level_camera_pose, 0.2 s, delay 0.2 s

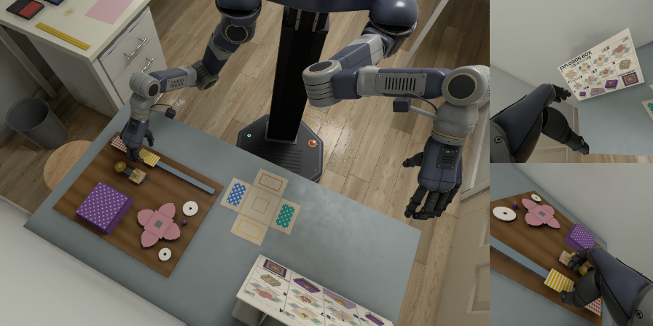R -329 949 502, 0 100 -2, -47 -2 -88, 51, tips 15 14 124, 23 80 125, 6 80 125, -10 40 66, -21 39 60. L 363 639 251, 0 100 0, 14 0 99, 96, tips 15 12 123, 21 -106 124, 4 -106 125, -13 -107 122, -28 -104 102. Base. Camera 1020, 1 90 44, 100 -1 0
R418737376500600498453498412051t500500500i500500500m500500500r500500500l500500500 L591660313500600500514500599096t500500500i500500500m500500500r500500500l500500500 B500500500

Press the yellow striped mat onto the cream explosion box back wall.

R417744376498600498452498412051m500499500
